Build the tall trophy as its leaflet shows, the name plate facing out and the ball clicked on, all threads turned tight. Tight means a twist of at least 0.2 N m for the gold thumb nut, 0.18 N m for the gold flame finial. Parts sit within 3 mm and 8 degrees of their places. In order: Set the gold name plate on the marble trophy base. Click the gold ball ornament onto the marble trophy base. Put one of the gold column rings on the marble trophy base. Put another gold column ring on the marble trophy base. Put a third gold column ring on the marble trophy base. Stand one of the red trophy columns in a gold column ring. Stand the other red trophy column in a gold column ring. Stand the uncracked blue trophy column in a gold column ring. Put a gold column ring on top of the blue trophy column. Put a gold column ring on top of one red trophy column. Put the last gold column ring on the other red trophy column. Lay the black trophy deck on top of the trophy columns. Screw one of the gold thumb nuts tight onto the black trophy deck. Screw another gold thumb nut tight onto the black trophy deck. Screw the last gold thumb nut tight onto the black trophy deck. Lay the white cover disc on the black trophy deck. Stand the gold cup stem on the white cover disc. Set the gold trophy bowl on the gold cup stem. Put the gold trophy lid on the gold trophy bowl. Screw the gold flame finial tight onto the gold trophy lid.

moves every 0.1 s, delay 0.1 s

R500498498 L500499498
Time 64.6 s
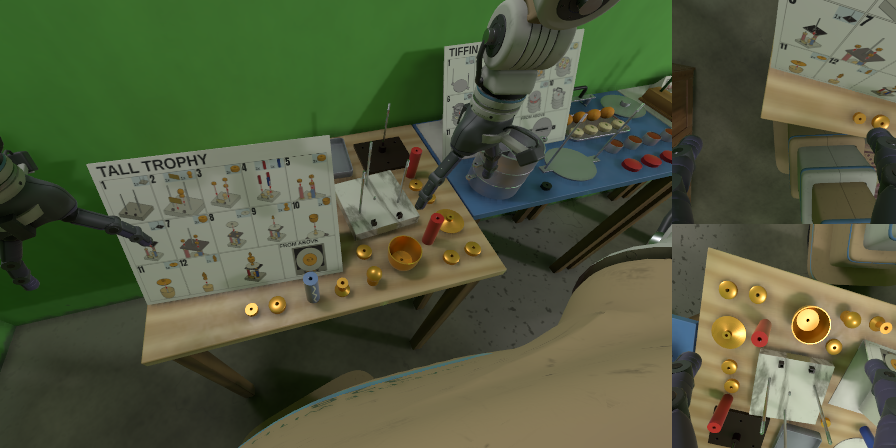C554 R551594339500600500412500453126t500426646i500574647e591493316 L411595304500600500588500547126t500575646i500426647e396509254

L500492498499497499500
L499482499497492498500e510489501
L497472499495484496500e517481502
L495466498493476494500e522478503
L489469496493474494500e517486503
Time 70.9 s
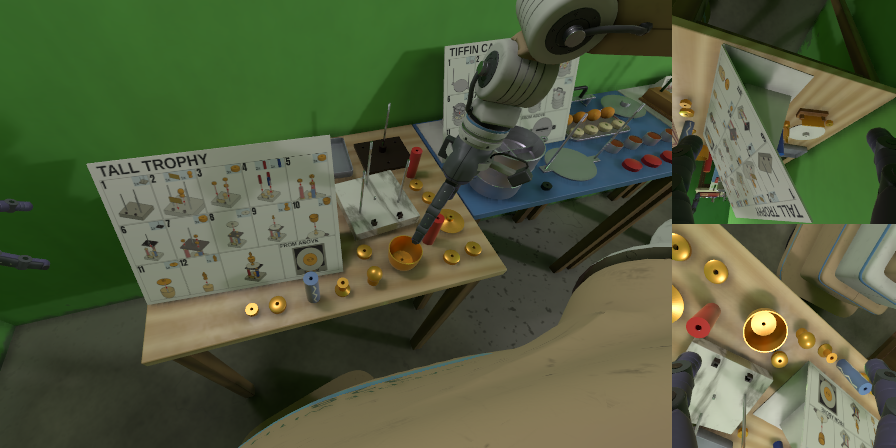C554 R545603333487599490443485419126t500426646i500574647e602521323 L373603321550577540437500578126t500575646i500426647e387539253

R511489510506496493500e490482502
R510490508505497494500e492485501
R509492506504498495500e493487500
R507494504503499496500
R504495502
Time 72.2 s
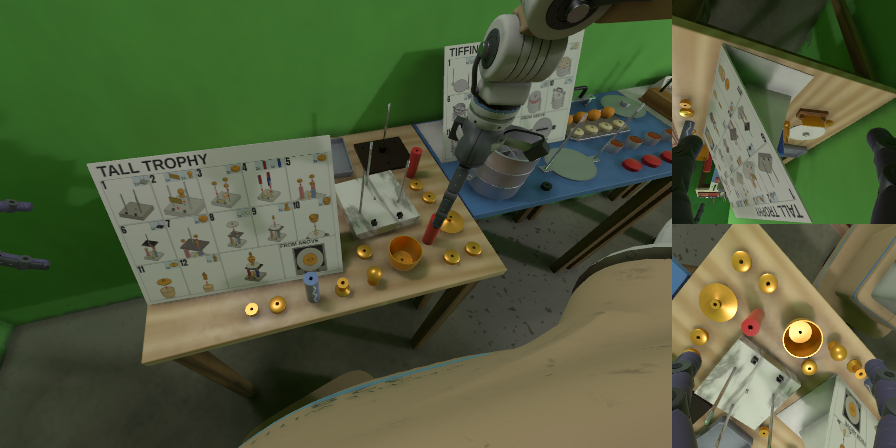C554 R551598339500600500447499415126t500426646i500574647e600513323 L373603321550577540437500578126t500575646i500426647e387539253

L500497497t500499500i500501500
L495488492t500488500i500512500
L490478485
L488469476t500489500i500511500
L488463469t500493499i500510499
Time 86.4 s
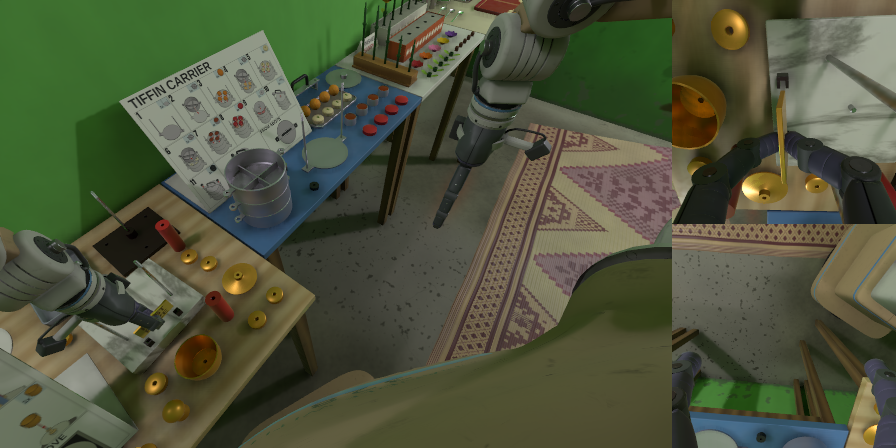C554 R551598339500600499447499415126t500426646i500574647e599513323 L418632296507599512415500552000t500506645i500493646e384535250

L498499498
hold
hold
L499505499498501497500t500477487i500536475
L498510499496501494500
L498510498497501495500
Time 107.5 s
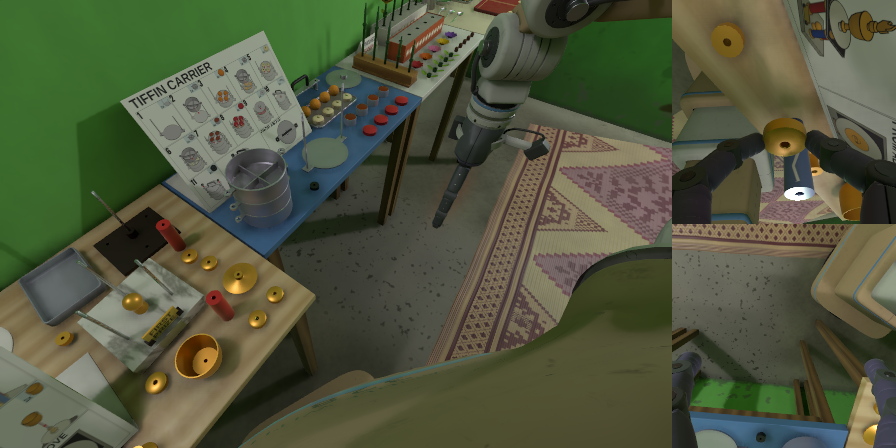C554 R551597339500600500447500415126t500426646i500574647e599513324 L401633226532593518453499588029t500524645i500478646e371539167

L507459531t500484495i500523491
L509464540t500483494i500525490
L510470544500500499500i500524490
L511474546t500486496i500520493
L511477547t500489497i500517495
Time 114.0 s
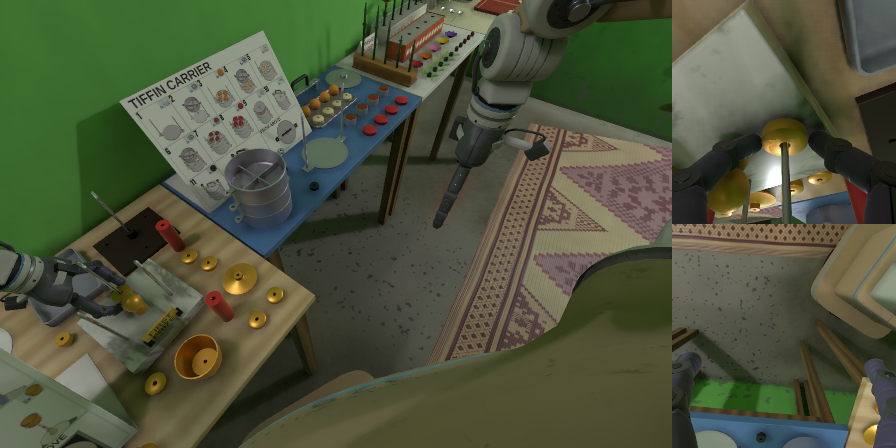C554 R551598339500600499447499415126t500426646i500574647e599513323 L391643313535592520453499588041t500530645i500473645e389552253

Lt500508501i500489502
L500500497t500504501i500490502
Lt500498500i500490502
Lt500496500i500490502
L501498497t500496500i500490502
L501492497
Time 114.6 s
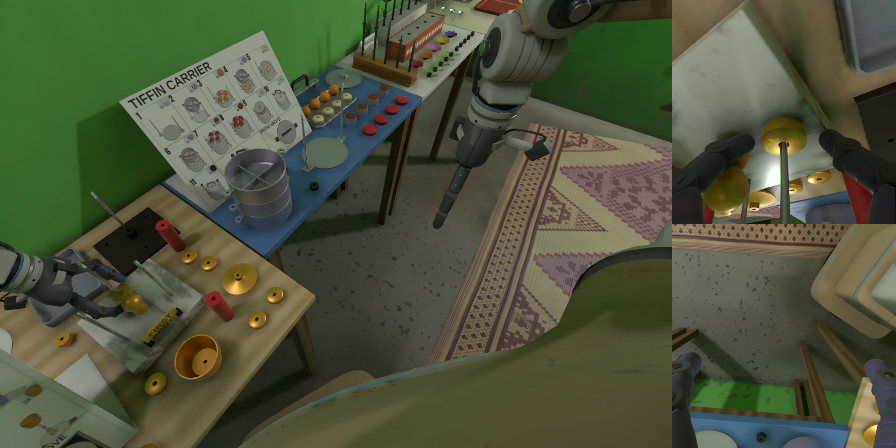C554 R551598339500600499447499415126t500426646i500574647e600513323 L391643313535592519453499588050t500535646i500468646e389552253

L500483497
L500466498i500502500
L500452498i500506499
L501445497i500507499
L504446496
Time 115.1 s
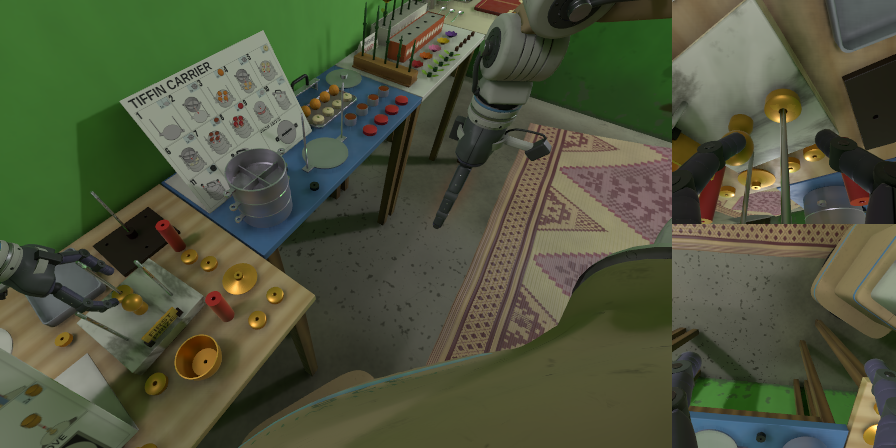C554 R551598339500600499447499415126t500426646i500574647e600513323 L391627313535592520453499588052t500533646i500464647e382539248

L511448496499498499500
L518451495499495499500
L527461493500489499500i500501500
L535470492500483498500
L543481491500479498500e490498486
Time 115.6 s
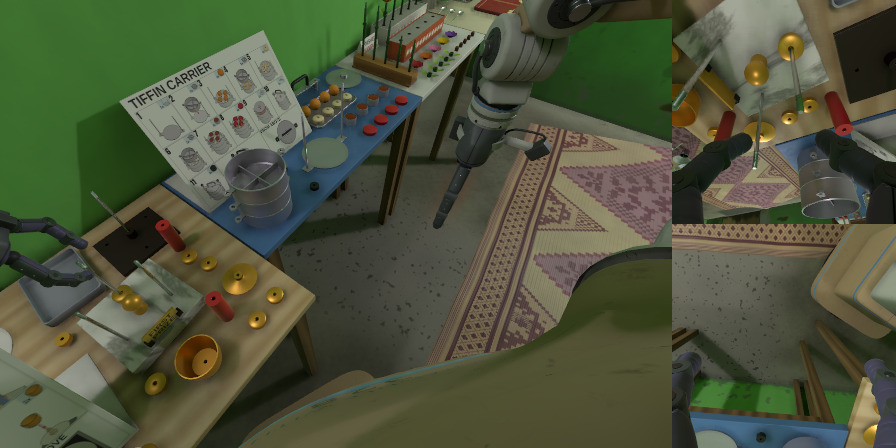C554 R551598339500600499447499415126t500426646i500574647e600513323 L400604311532591524442499582049t500533646i500467647e375529239

L549490490501477498500
L553496490502476498500
L553499490501477498500
L554501490501477498500
L554501490502477498500
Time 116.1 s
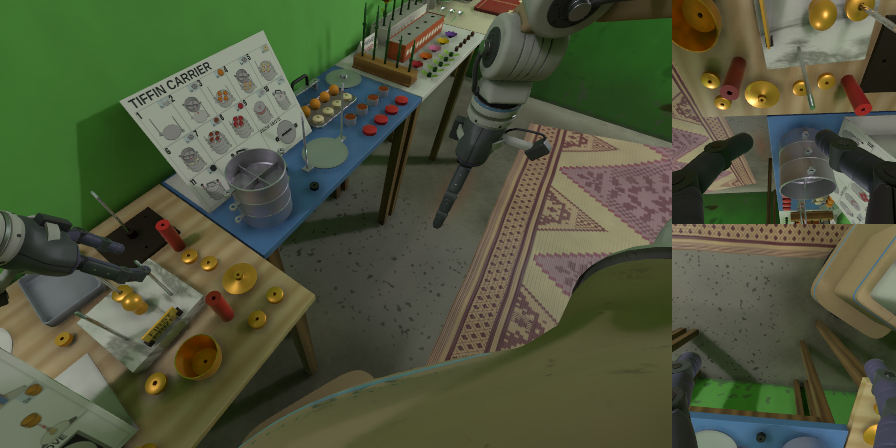C554 R551597339500600499447499415126t500426646i500574647e600513323 L426600307521590538414499551049t500533646i500467647e378531242

L553504490502477498500e535495540
L551509490501476498500e548485545
L543520492501477499500e555483542
L535530492501479499500e555503537
L526539494501487499500e538529525
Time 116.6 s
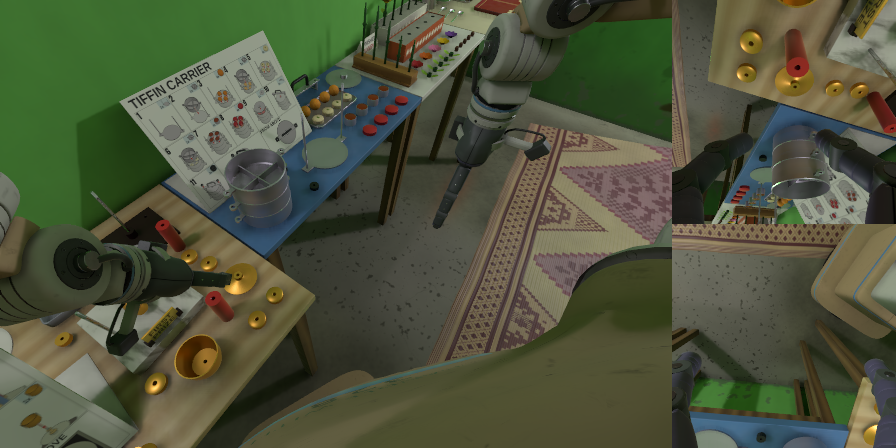C554 R551598339500600500447499415126t500426646i500574647e599513323 L450606303506589546401499515049t500533646i500467647e397526260

L519545495e525540513
L512549496e516541505
L508550496e509541500
L504545497e504537496
L501540498e501532494
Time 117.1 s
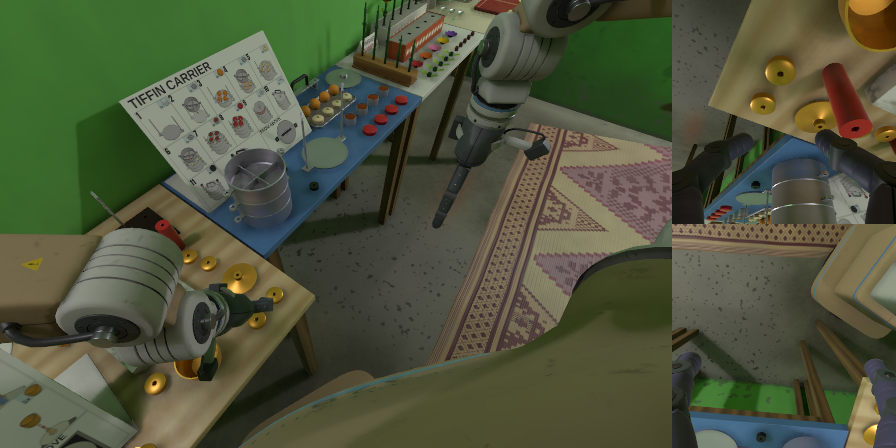C554 R551597339500600500447499415126t500426646i500574647e599513323 L460632301501588547400500503049t500533646i500467647e411548267

L499527498e499520495
L498518498
L498509499
L499503499500499500500
hold
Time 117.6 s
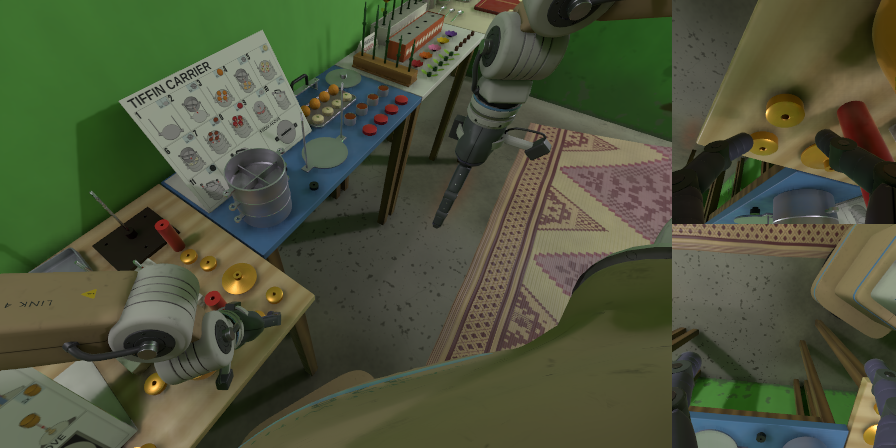C554 R551597339500600500447499415126t500426646i500574647e599513323 L460644301502588547400500504049t500533646i500467647e410554265

hold
hold
hold
L499498499
hold
L499498499
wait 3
L499510499
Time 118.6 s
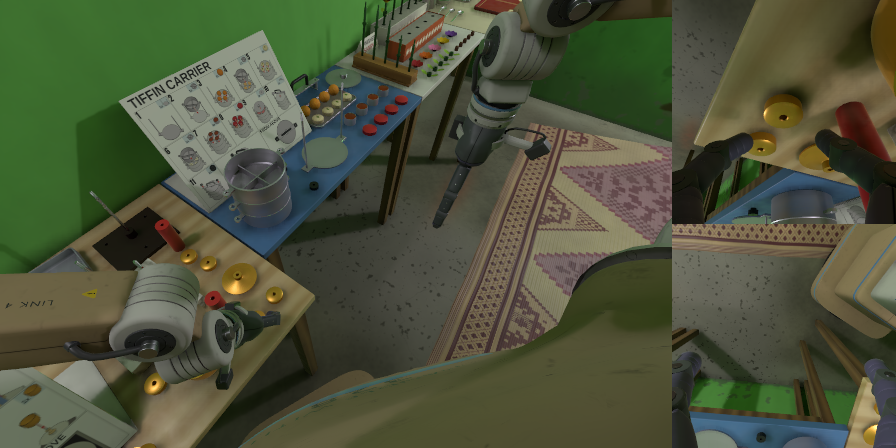C554 R551597339500600499447499415126t500426646i500574647e599513323 L459644301501588547400500503049t500533646i500467647e410554265

L499519499501501500500
L499517499
L499510498
L500504499
hold
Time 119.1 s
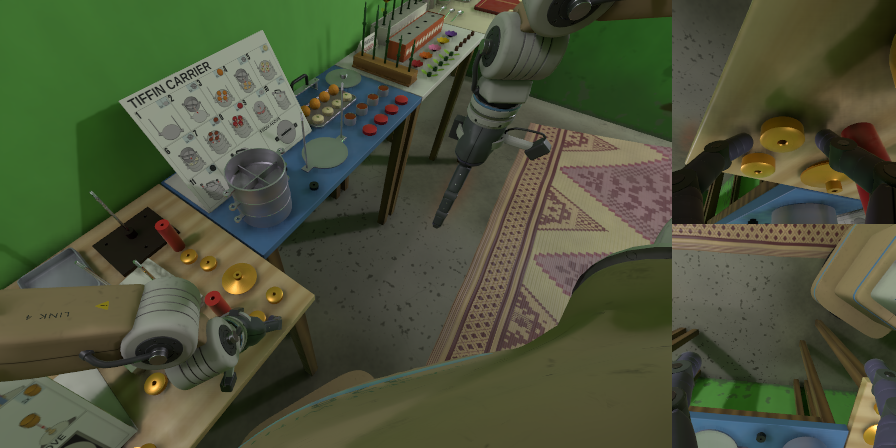C554 R551597339500600500447499415126t500426646i500574647e599513323 L459651301501588547400500504048t500533646i500468647e410558264

hold
Lt500493499i500506500
Lt500496499i500505499
Lt500488497i500517496
Lt500483495i500527492
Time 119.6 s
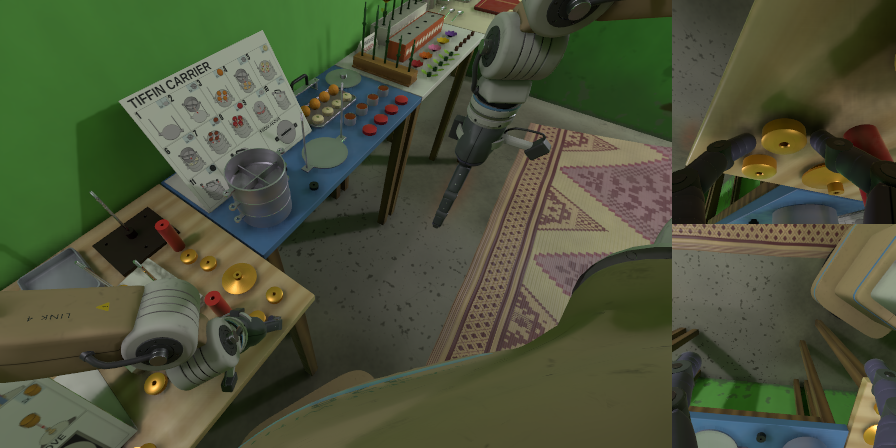C554 R551597339500600499447499415126t500426646i500574647e599513323 L459651302502588547400500504037t500527645i500474645e410559264

Lt500481494i500527490
Lt500484495i500521493
L500497498t500490498i500511498
L500488499t500493499i500508499
L499476499i500509498
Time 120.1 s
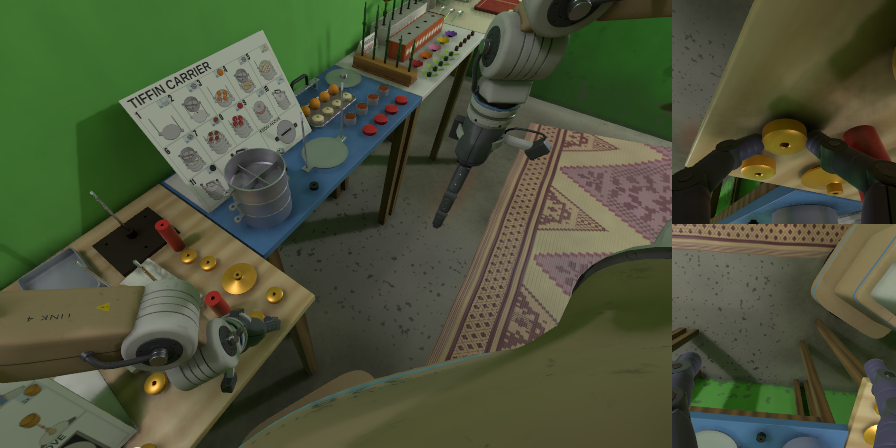C554 R551597339500600499447499415126t500426646i500574647e599513323 L459649301502588547400500504031t500524645i500477646e410558264

L499461499i500511497e497474506
L497449500500499500500t500491498i500514496e498463508
L492443502499496500500t500489496i500517494
L485446503499491500500t500487496i500519493e500454504
L475452505500483500500t500485495i500522492e504445504
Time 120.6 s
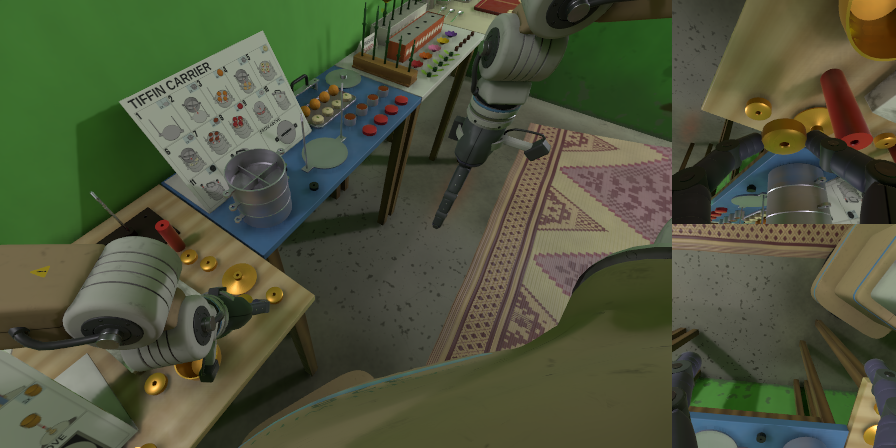C554 R551598339500600499447499415126t500426646i500574647e599513323 L456625302500588547400501498030t500524645i500477646e408539267

L466461507500477501500t500483494i500524490e508442500
L458471510499473501500i500525490e504454496
L451476512499471500500t500481493i500527489e497465492
L449480513500471500500e496475492
L450481512500472500500t500483494i500523491e495484493
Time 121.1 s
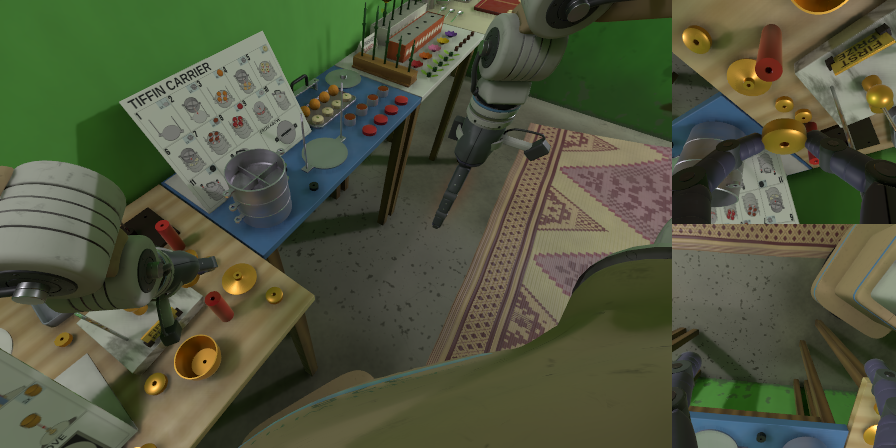C554 R551598339500600499447499415126t500426646i500574647e599513323 L433610308478588541412501452029t500524645i500478645e408517264

L457482510500475500500t500489497i500515496
L465486508500480500500t500492498i500511497
L475490505500486501500
L484493503500491501500e504495500
L493496500e505496501
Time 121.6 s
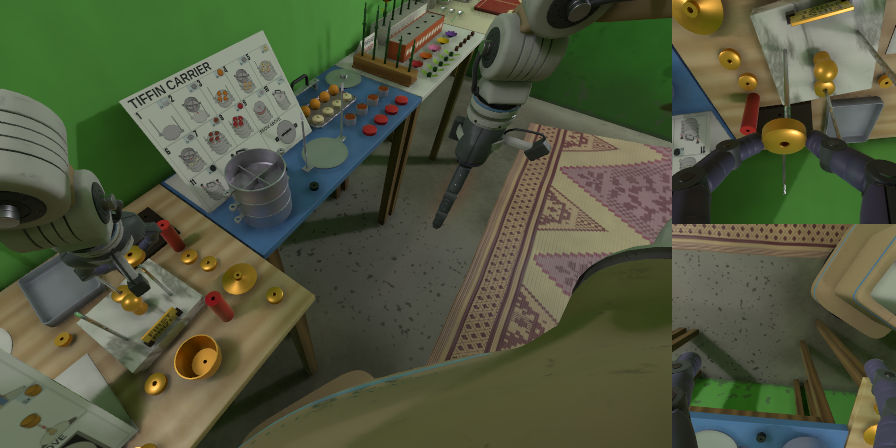C554 R551598339500600500447499415126t500426646i500574647e599513323 L416604312466588532432500427030t500524646i500477646e405514262

Le502497500
L500499498500500500500
hold
L499500499
L499505499
L499509499
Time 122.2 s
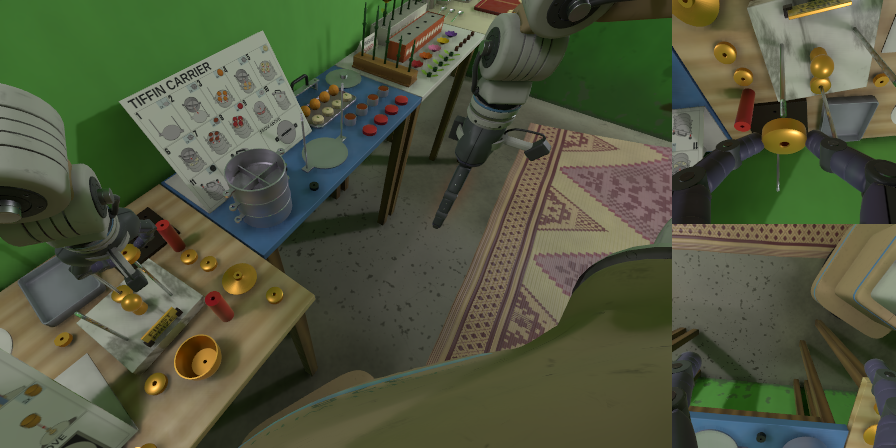C554 R551598339500600499447499415126t500426646i500574647e599513323 L415604313465588531433500426030t500524646i500477646e406513262

L500508499
L500505499
L500504499
L500503498
L500503498
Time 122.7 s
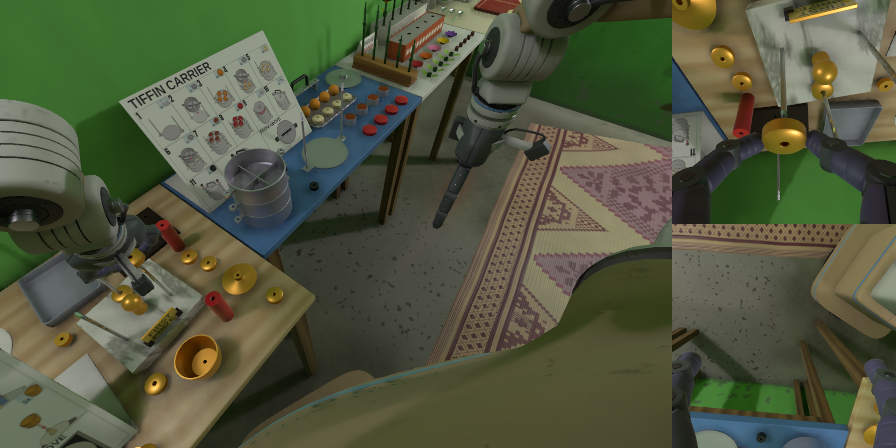C554 R551598339500600499447499415126t500426646i500574647e599513323 L415608313465588531433500426030t500524646i500477646e407516263

L500502499
L499501499
hold
hold
hold
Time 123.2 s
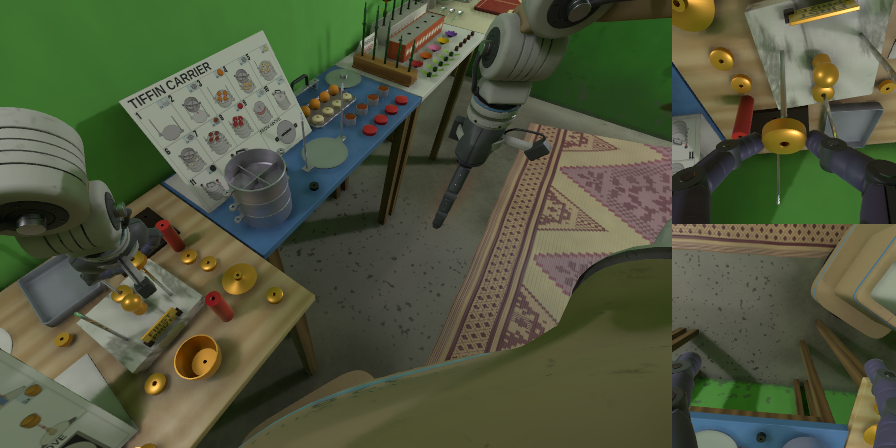C554 R551598339500600499447499415126t500426646i500574647e599513323 L415610313465588531433500426030t500524646i500477646e407517263

L500510498
L500524498
L500536499
L500542499t500490497i500513496
L500546498t500488496i500516495
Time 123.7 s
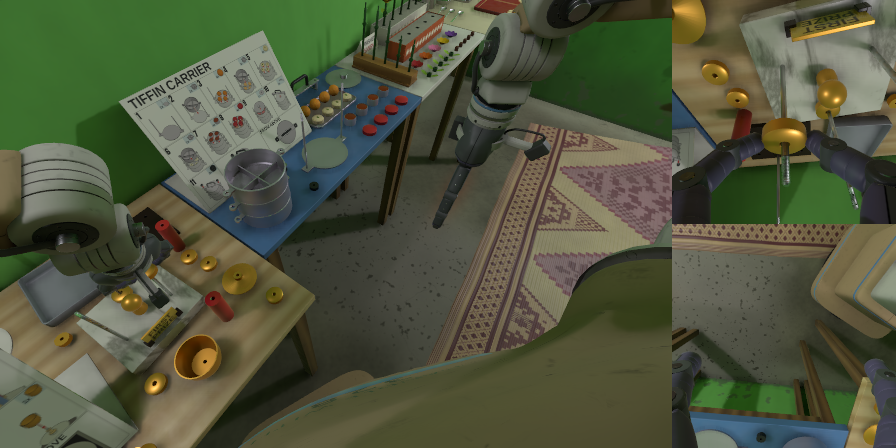C554 R551598339500600500447499415126t500426646i500574647e599513323 L415624313465588531433500425030t500524646i500477646e408527266

L500546498t500487496i500518494
L499537499t500485495i500521492e500535500
L500529498t500483494i500523491e499532498
L500518498t500482494i500526490e498523497
L500510498t500488496i500518494e499514498
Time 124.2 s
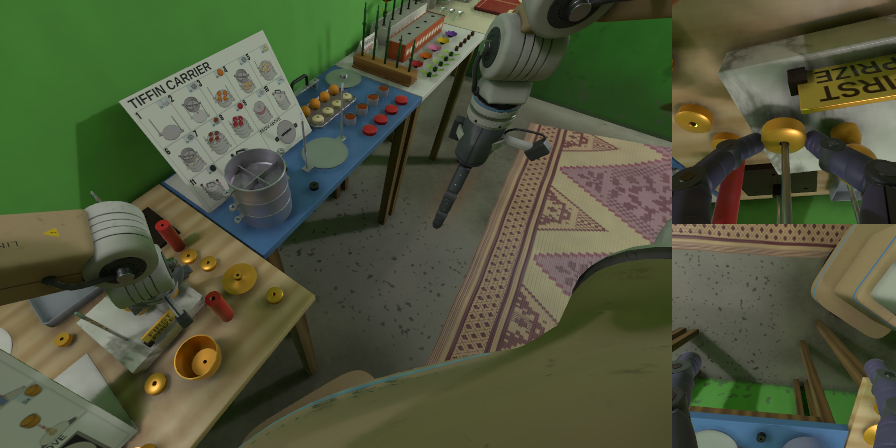C554 R551598339500600500447499415126t500426646i500574647e599513323 L415642313465588531433499426029t500523645i500478646e409542266

L500504499t500493498i500511497
Li500510497
Lt500491498i500513497
Lt500488497i500516495
Lt500490497i500514496
L499501498t500497499i500505499
Lt500501500i500499500
Lt500504500i500497500
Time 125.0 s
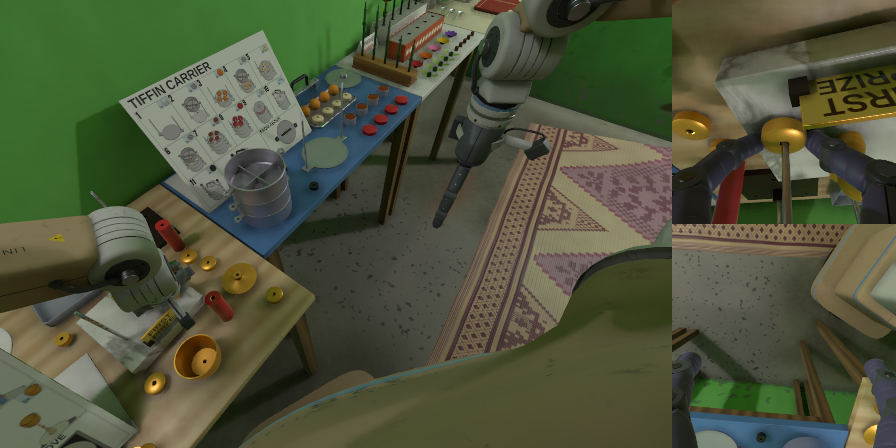C554 R551597339500600499447499415126t500426646i500574647e599513323 L415643313465588531433500426031t500525645i500477646e408545266

Lt500505500i500495500
Lt500509501i500491501
L500500498t500510501i500490501
Lt500510501i500489501
Lt500508501i500490501
Li500492501
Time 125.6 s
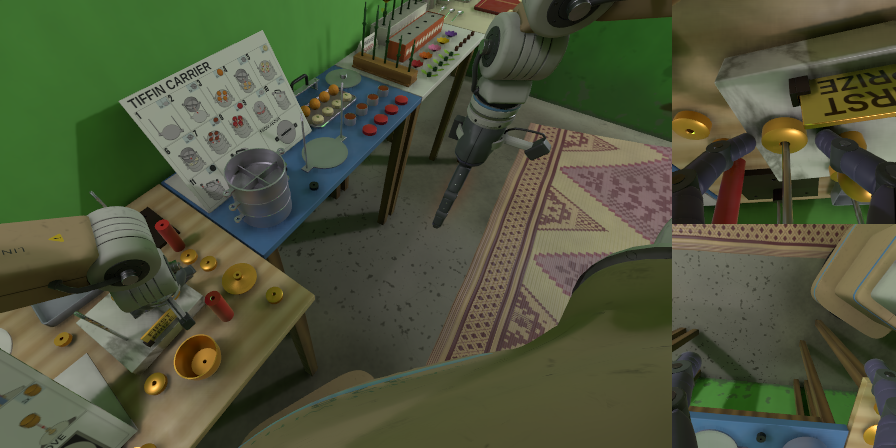C554 R551597339500600499447499415126t500426646i500574647e599513323 L415643313465588531433500426050t500535646i500468646e408545266

Li500496501
Lt500496500i500510499
L499498497t500487498i500523496
L502492495t500478495i500533490
L506485493500501500500t500481495i500528491
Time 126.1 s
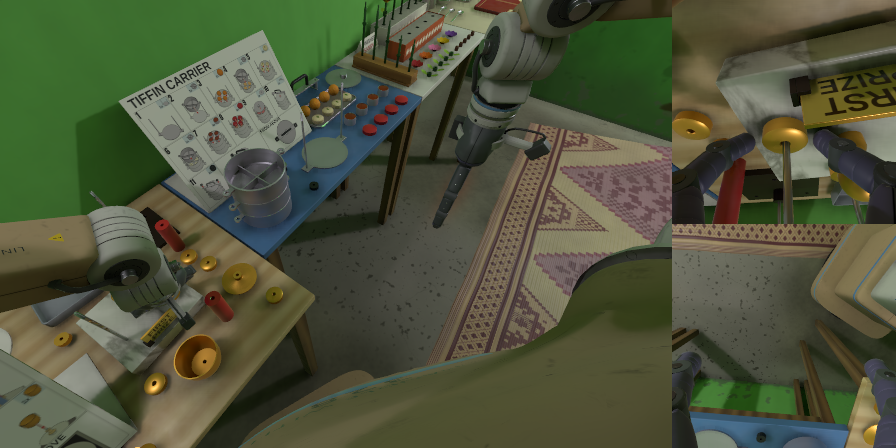C554 R551597339500600499447499415126t500426646i500574647e599513323 L416642313465588531433500426030t500525644i500479644e408544266

L514478492500507500500t500509502i500488503
L522476492500514500500i500480505
L532479496500523500500t500516504i500478506
L539484500499530500500i500491501
L542487502500534500500e501486501
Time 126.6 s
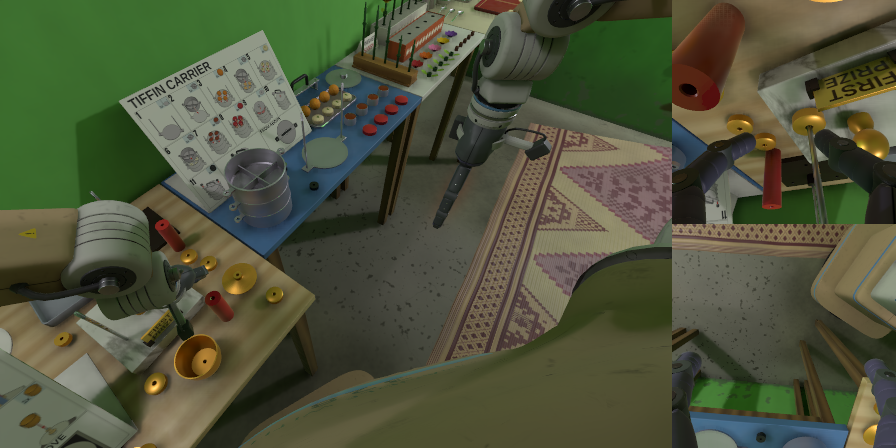C554 R551597339500600499447499415126t500426646i500574647e599513323 L430632311477588541413499451048t500533646i500468647e407536266

L541489502500534499500e500486500
L542489502500535499500
L543489503500534499500
L543492504500534499500
L540498503500532500500
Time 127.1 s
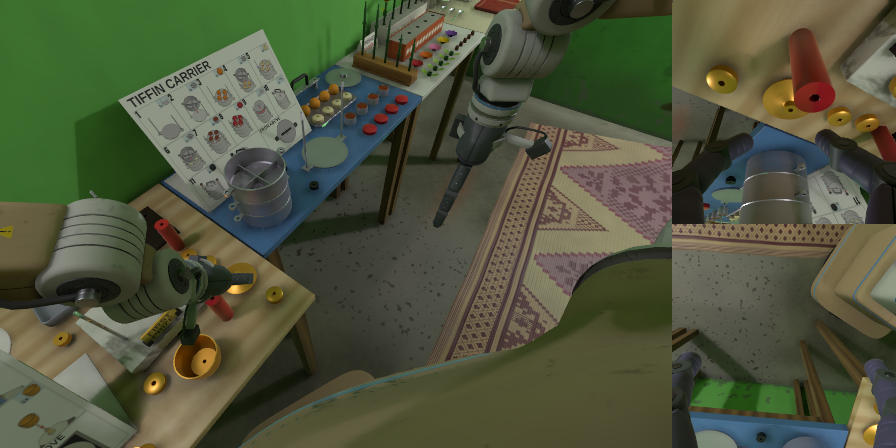C554 R551597339500600500447499415126t500426646i500574647e599513323 L453627313505589546401500511049t500533646i500468647e408531267

L534509503500526499500
L526520501500516499500e511516505
L517528500501508499500e514521505
L510531500e511526503
L503527499e503529499
